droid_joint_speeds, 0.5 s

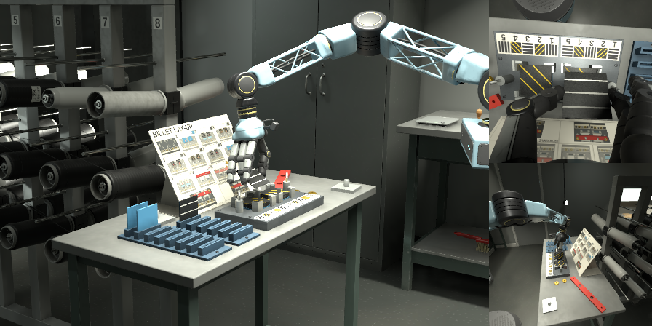R joints 37 71 63 81 -55 75 -36, 793 -16 985, -19 8 -98, 38 93 0, 79, tips 0 -23 175, 30 107 170, 0 79 180, -30 107 170. Torso joints 629. Base. Camera 392 2115 1509, 20 -95 -22, -98 -20 0

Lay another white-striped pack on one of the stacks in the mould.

[0.00, 0.04, -0.05, 0.03, -0.03, -0.08, 0.01, 0.58, 0.000, 0.000, 0.000, 0.000, 0.000, 0.000, 0.000, 0.000, 0.000, 0.000, 0.000, 0.000, 0.000, 0.000, 0.000, 0.000]
